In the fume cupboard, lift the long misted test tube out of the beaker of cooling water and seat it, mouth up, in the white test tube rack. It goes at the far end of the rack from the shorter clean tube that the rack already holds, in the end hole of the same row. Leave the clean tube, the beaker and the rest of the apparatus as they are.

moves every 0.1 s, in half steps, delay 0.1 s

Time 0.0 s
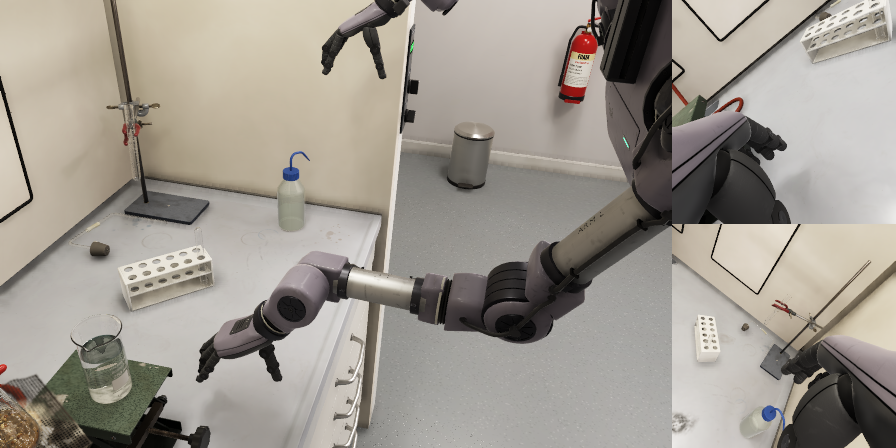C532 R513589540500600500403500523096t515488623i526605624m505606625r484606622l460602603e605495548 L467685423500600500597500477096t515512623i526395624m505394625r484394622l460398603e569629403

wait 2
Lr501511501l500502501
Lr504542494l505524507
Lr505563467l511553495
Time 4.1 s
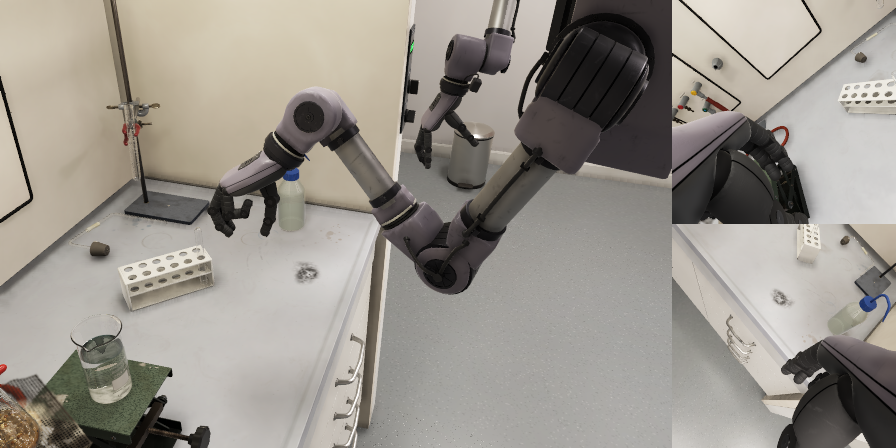C532 R574638554544589493410544497096t515488623i526605624m505606625r484606622l460602603e606517586 L468626451498599486600500491042t515481625i523424625m505424625r489460566l473462560e551631433

B537449423
B535451426
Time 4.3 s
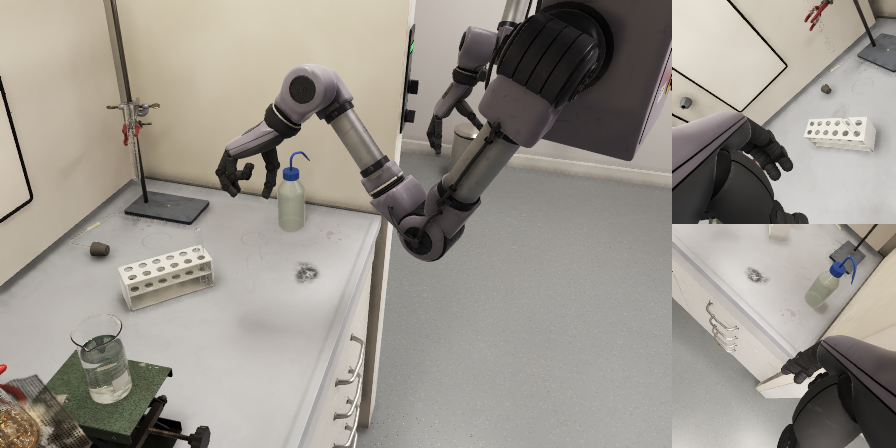C532 R583638572543589488411544508096t515488623i526605624m505606625r484606622l460602603e620517600 L466626483497599487598500479042t515481625i523424625m505424625r489460566l473462560e546631455

B533455430
B531458435
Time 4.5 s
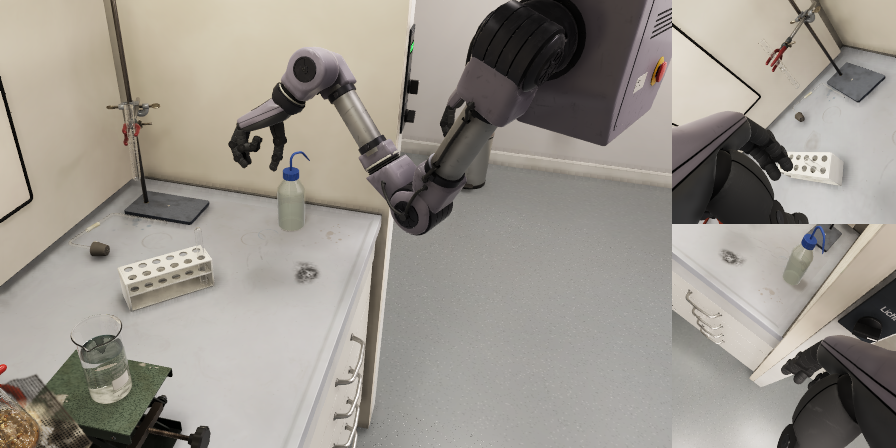C532 R594638587542589483412544518096t515488623i526605624m505606625r484606622l460602603e634517611 L468626510496599487595500469042t515481625i523424625m505424625r489460566l473462560e545631475

B527464444
B522471454
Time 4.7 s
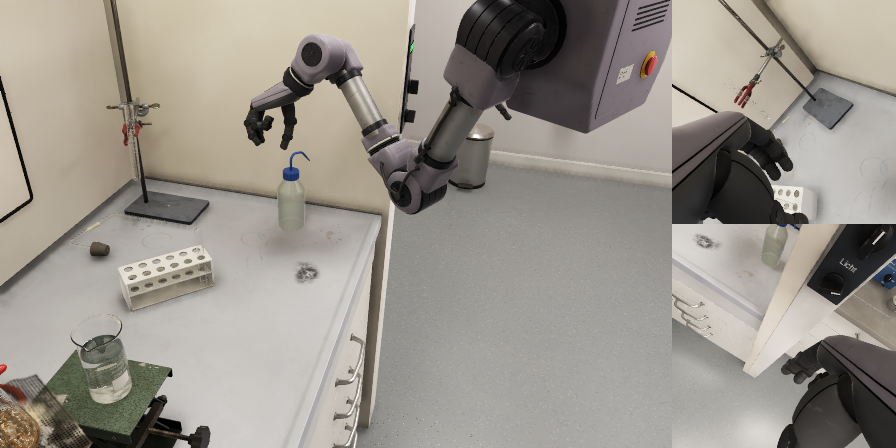C532 R605638599540589480414544526096t515488623i526605624m505606625r484606622l460602603e647517620 L472626535494599488592500460042t515481625i523424625m505424625r489460566l473462560e545631493

B517478465
B511486478
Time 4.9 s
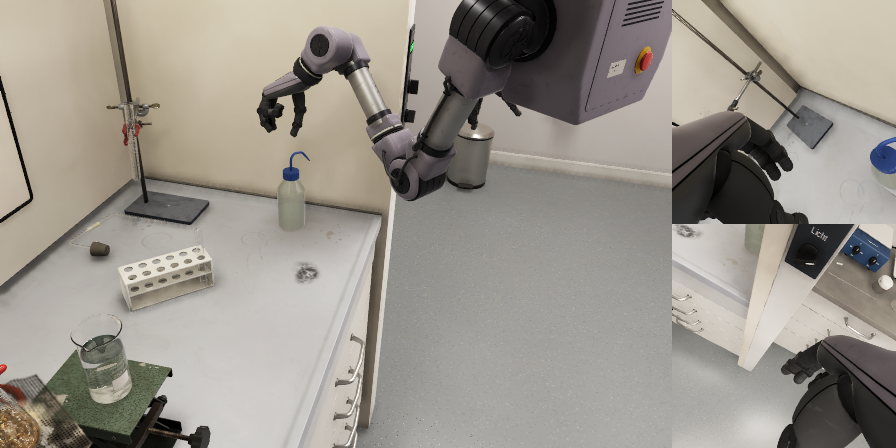C532 R613638607539589477416544532096t515488623i526605624m505606625r484606622l460602603e657517625 L476626551494599488589500454042t515481625i523424625m505424625r489460566l473462560e546631507

B505494490
hold
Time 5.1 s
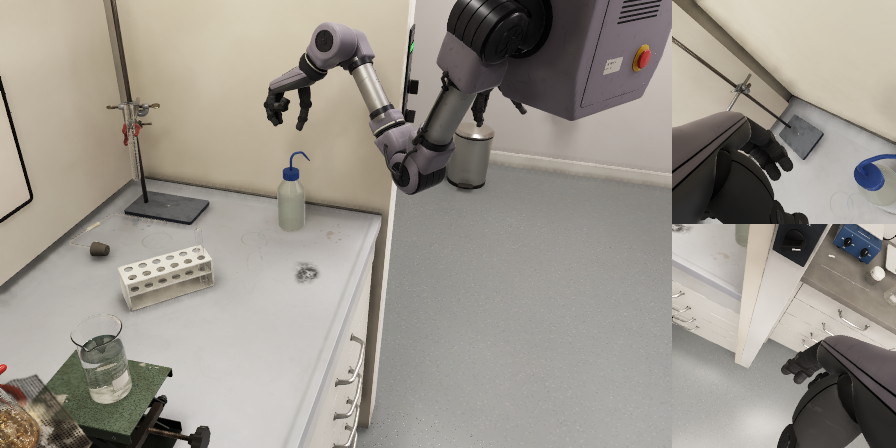C532 R616638610538589476417544534096t515488623i526605624m505606625r484606622l460602603e663517628 L478626558493599488587500452042t515481625i523424625m505424625r489460566l473462560e547631513

hold
hold
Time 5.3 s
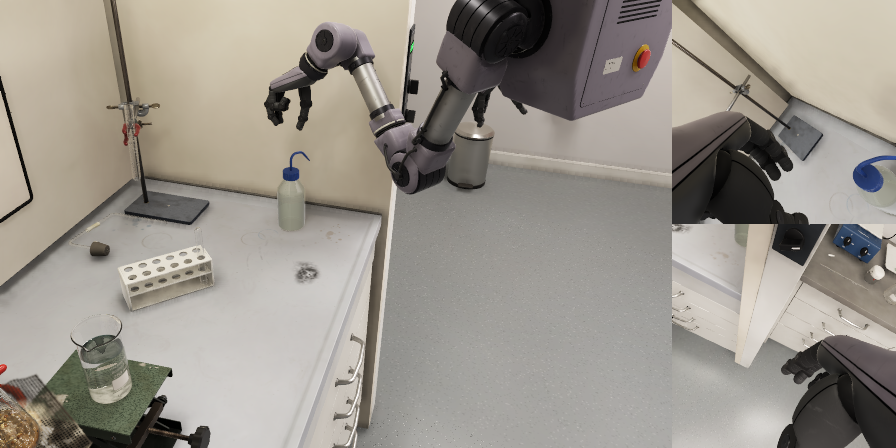C532 R616638609538589476417544534096t515488623i526605624m505606625r484606622l460602603e663517628 L478626558493599488587500451042t515481625i523424625m505424625r489460566l473462560e547631514

hold
hold
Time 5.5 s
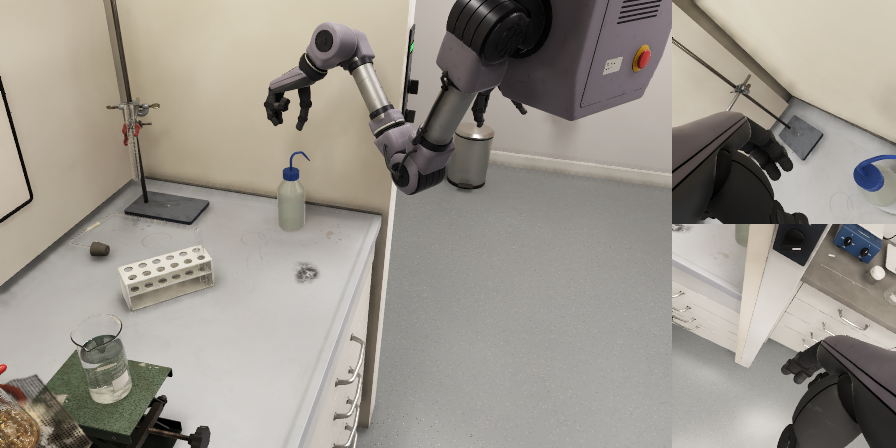C532 R616638609538589476417545534096t515488623i526605624m505606625r484606622l460602603e663517628 L478626558493599488587500452042t515481625i523424625m505424625r489460566l473462560e547631513

L475496510498500502500
L446492520498500504500
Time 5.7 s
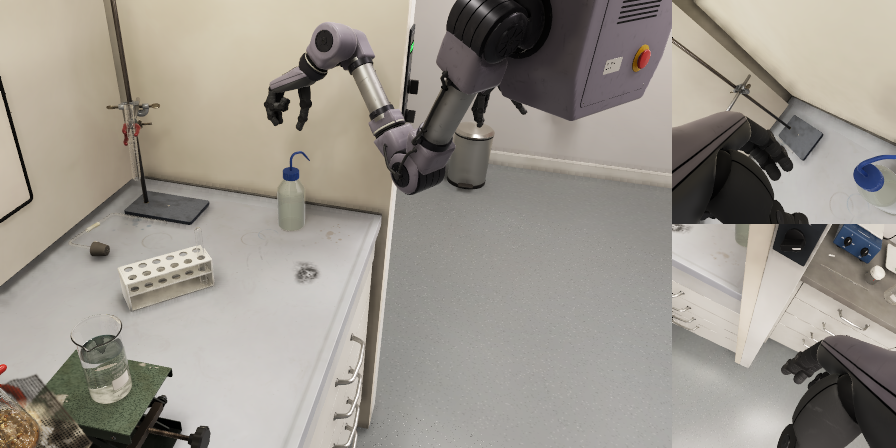C532 R616638609538589476417545534096t515488623i526605624m505606625r484606622l460602603e663517628 L477626558493599488587500452042t515481625i523424625m505424625r489460566l473462560e547631513

L419486528496500504500
L407484529496502506500
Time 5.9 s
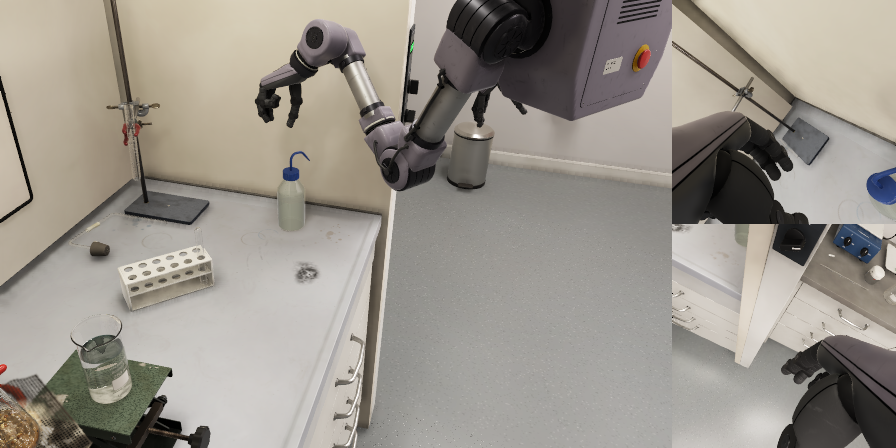C532 R616638609538589476417544534096t515488623i526605624m505606625r484606622l460602603e663517628 L470625560492599487587501451042t515481625i523424625m505424625r489460566l473462560e542630514

L397480528496500506500
L394478521498498506500
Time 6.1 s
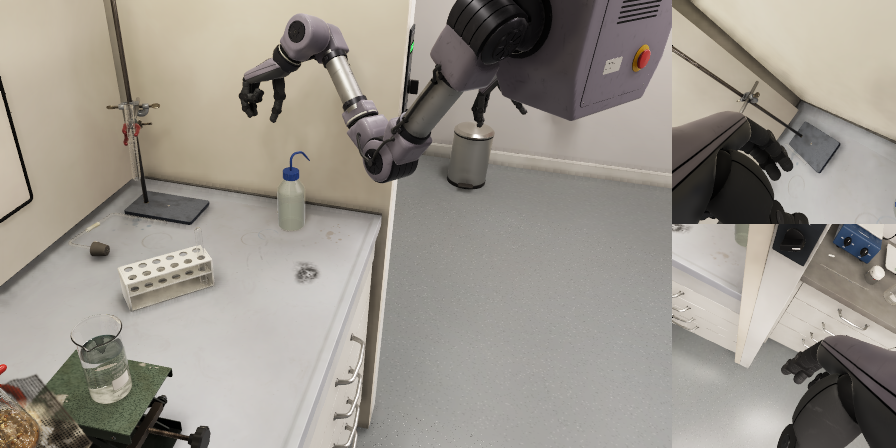C532 R616638609538589476417544534096t515488623i526605624m505606625r484606622l460602603e663517628 L460623563490598485587501451042t515481625i523424625m505424625r489460566l473462560e533627515

L391474513500496504500
L391472503500494504500
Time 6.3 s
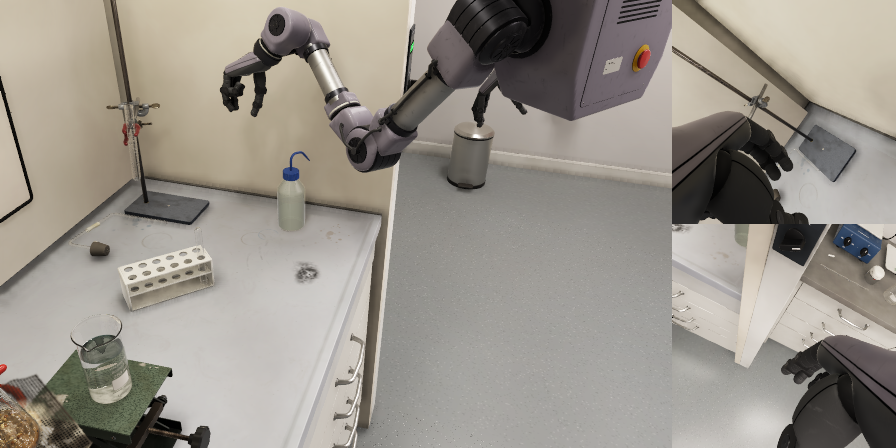C532 R616638609538589476417544534096t515488623i526605624m505606625r484606622l460602603e663517628 L448620565489598484588502452042t515481625i523424625m505424625r489460566l473462560e524622517

L392468491500492502500
L395468483502490500500
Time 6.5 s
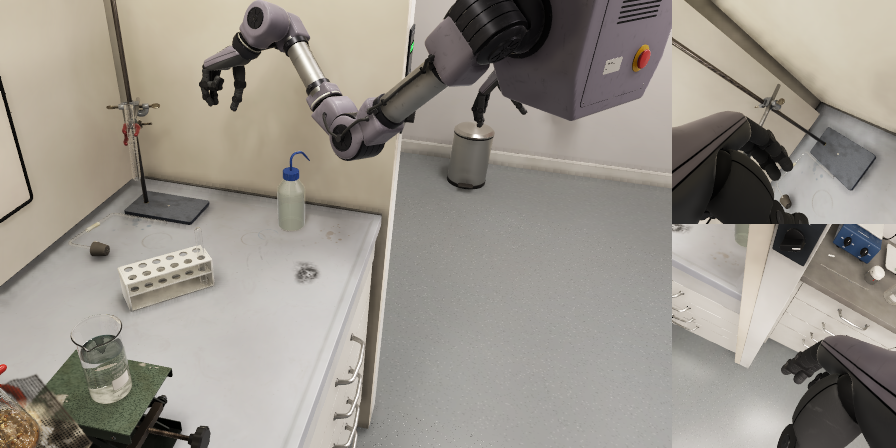C532 R616638609538589476417544534096t515488623i526605624m505606625r484606622l460602603e663517628 L437617565489598483589502454042t515481625i523424625m505424625r489460566l473462560e516616517

L396466473504488500500
L401464464506486500500
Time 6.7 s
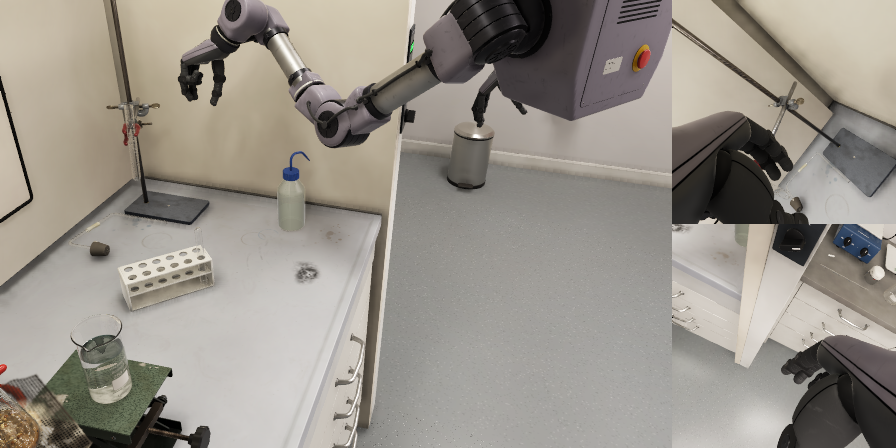C532 R616638609538589476417544534096t515488623i526605624m505606625r484606622l460602603e663517628 L425614563490598483591502458042t515481625i523424625m505424625r489460566l473462560e508609517

L405462454508486499500
L408462448508486497500
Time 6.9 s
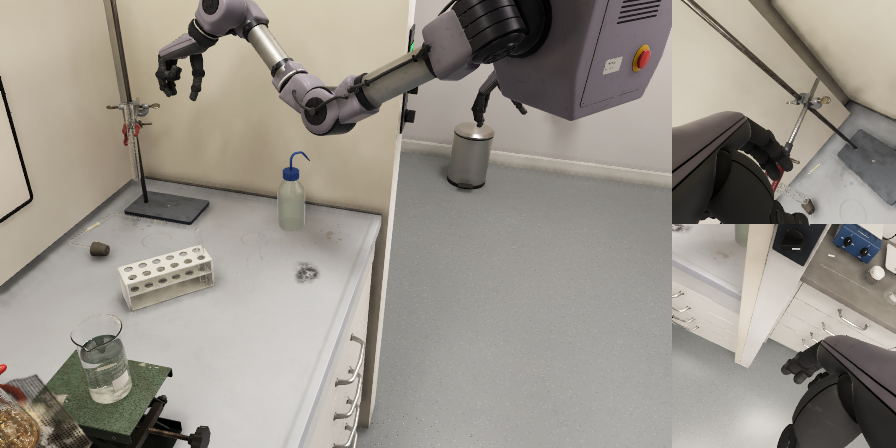C532 R616638609538589476417544534096t515488623i526605624m505606625r484606622l460602603e663517628 L418611560491598484592502462042t515481625i523424625m505424625r489460566l473462560e501603516

L410462443508484497500
L422466444510484497500
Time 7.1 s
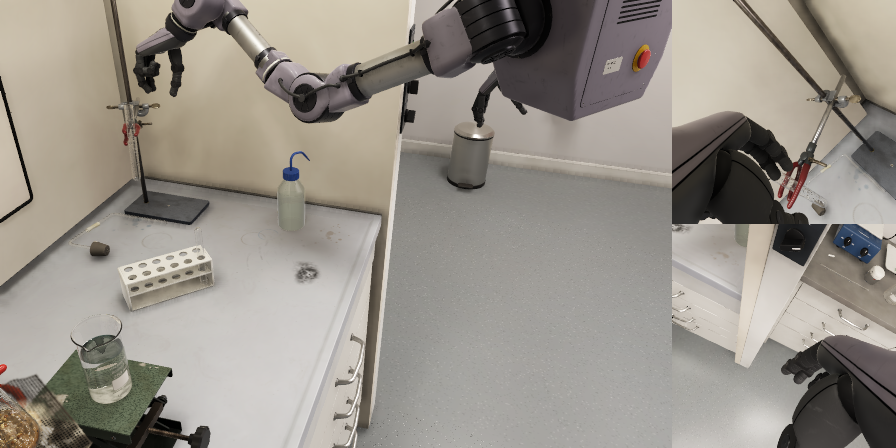C532 R616638609538589476417544534096t515488623i526605624m505606625r484606622l460602603e663517628 L405606553495599488595501468042t515481625i523424625m505424625r489460566l473462560e495596515

L444476453508486499500
L459482465506490498500
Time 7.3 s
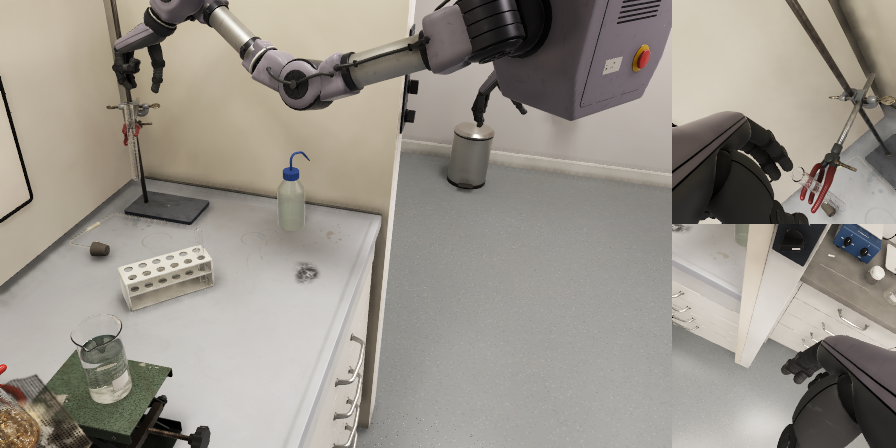C532 R616638609538589476417544534096t515488623i526605624m505606625r484606622l460602603e663517628 L398603547497600491596501473042t515481625i523424625m505424625r489460566l473462560e491589513

L479490484
L492496495
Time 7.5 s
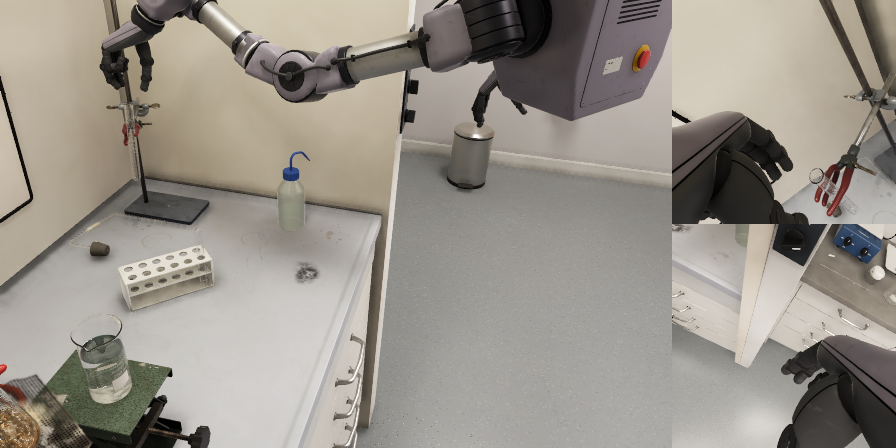C532 R616638609538589476417544534096t515488623i526605624m505606625r484606622l460602603e663517628 L394601544498600493597501476042t515481625i523424625m505424625r489460566l473462560e488585512

hold
hold
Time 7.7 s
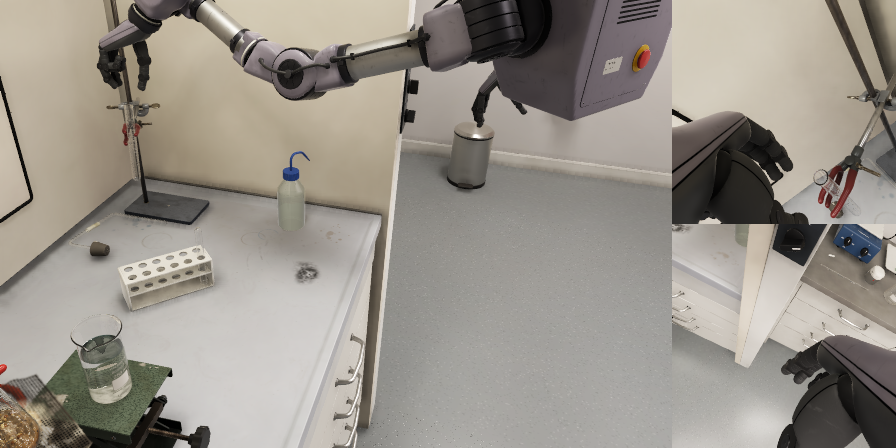C532 R616638609538589476417545534096t515488623i526605624m505606625r484606622l460602603e663517628 L394601544498600493597501476042t515481625i523424625m505424625r489460566l473462560e488584512

L493512515t500498500i500501500m500502500
L484526529t500497500m500501500
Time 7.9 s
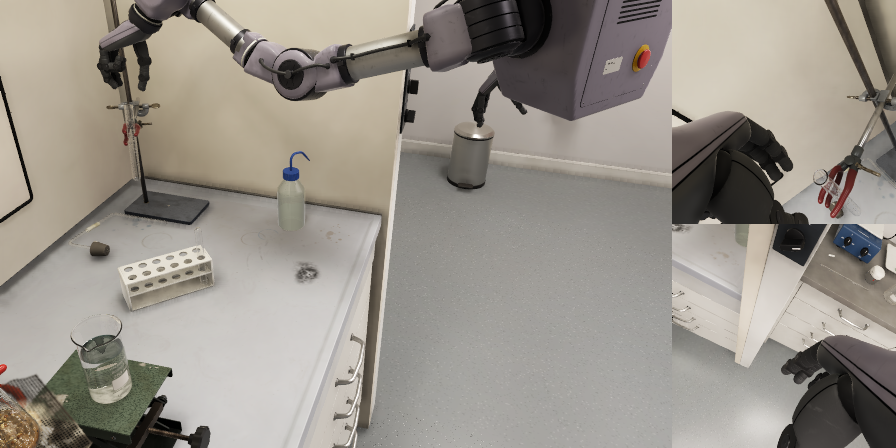C532 R616638609538589476417545534096t515488623i526605624m505606625r484606622l460602603e663517628 L394601544497600493597501476042t515481625i523424625m505424625r489460566l473462560e488584512

L479534534t501491499i500503500m500504499r500500499l500500499
L481538531t500499500m500502500r500501500l500500499
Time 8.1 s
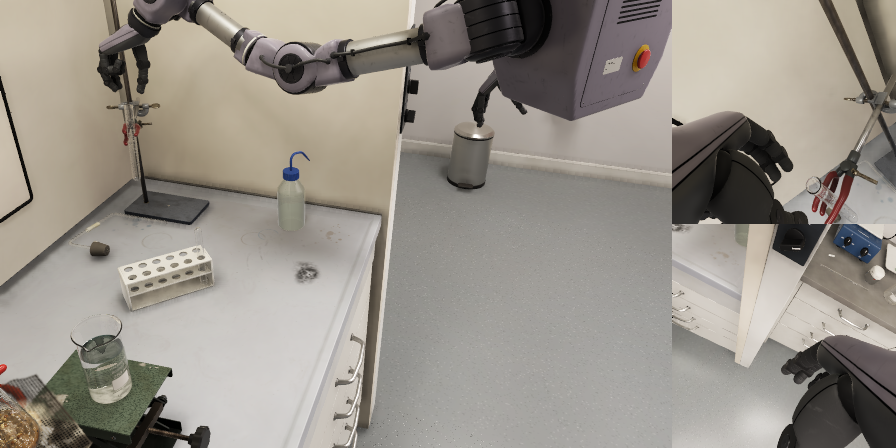C532 R616638609538589476417545534096t515488623i526605624m505606625r484606622l460602603e663517628 L392604547498600493597501476040t515480625i523425625m505426625r489460566l473462560e488581515

L488544523m500501500l500501500
L493550511r500500501l500500501
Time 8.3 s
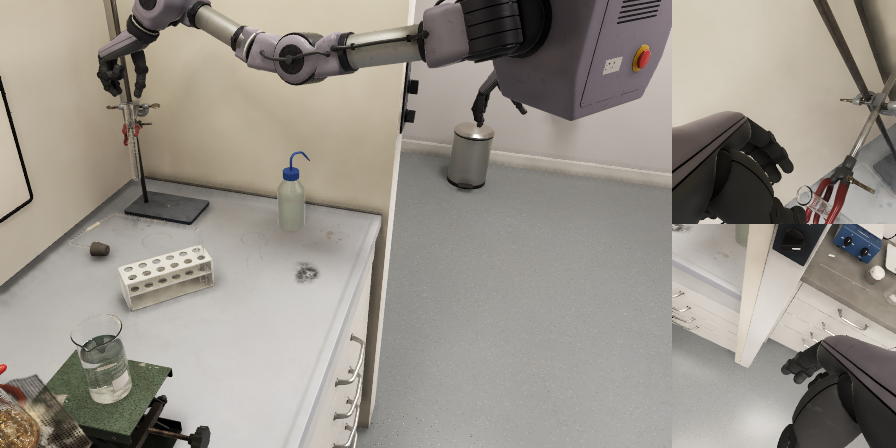C532 R616638609538589476417545534096t515488623i526605624m505606625r484606622l460602603e663517628 L390609551498600493597500476034t515476624i523427625m505427625r489460566l473462559e488578518

L496552502
L496550498
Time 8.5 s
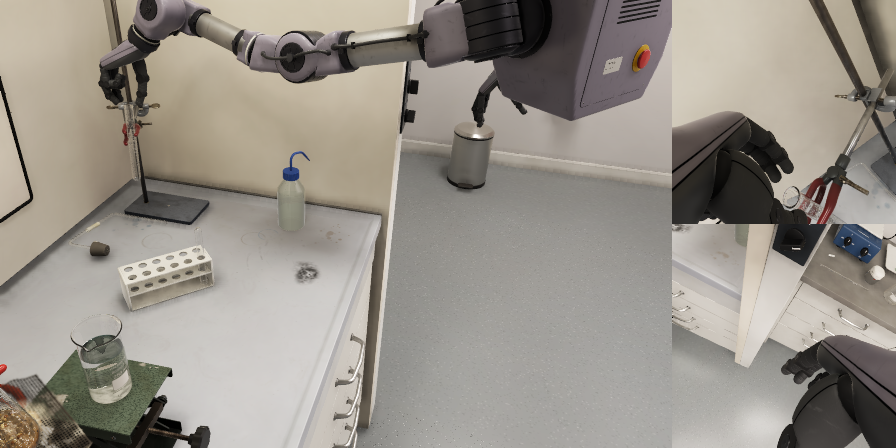C532 R616638609538589476417545534096t515488623i526605624m505606625r484606622l460602603e663517628 L389614552498600493597501476037t515478625i523427625m505427625r489460566l473463560e489577520

L498544496
L498536498
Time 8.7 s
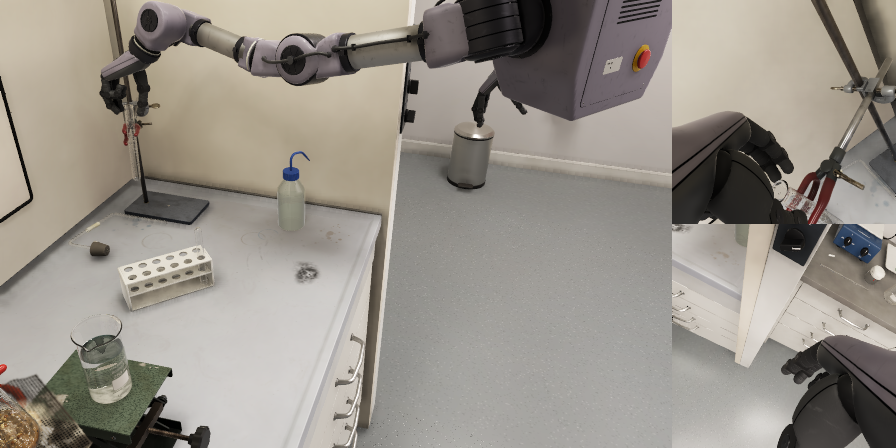C532 R616638609538589476417545534096t515488623i526605624m505606625r484606622l460602603e663517628 L389619551498600493597501476037t515479625i523427625m505427625r489460566l473462560e489579520

L498522498
hold
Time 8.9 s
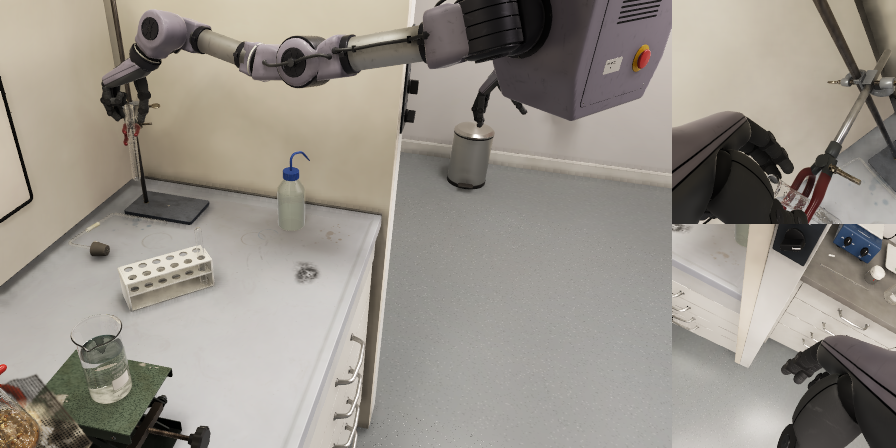C532 R616638609538589476417545534096t515488623i526605624m505606625r484606622l460602603e663517628 L389623551497600493597501476037t515479625i523427625m505427625r489460567l473462560e489580519

hold
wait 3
L500500498
